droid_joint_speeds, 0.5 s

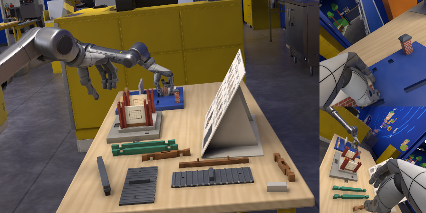R joints 43 88 -12 119 116 -60 -9, 556 -308 240, 16 23 -96, 55 79 28, 40, tips 14 23 134, 25 79 135, 6 79 136, -11 80 131. L joints 67 74 -72 88 74 -46 39, 757 452 16, 0 -8 -100, -100 -2 0, 11, tips 15 -31 134, 17 -70 136, 7 -47 80, -11 -44 71. Torso joints 527. Base. Camera 724 -1599 536, 0 96 -27, 99 -3 -11

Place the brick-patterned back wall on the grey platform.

[0.01, 0.00, 0.00, 0.00, 0.00, -0.01, 0.00, 0.62, 0.000, 0.000, 0.000, 0.000, 0.000, 0.000, 0.000, 0.000, 0.000, 0.000, 0.000, 0.000, 0.02, 0.04, -0.03, -0.22, 0.28, 0.07, -0.35, 0.90, 0.000, 0.000, 0.000, -0.002, 0.000, -0.002, 0.000, 0.000, 0.000, 0.000, 0.000, 0.000, -0.004, 0.000, 0.000, 0.000]
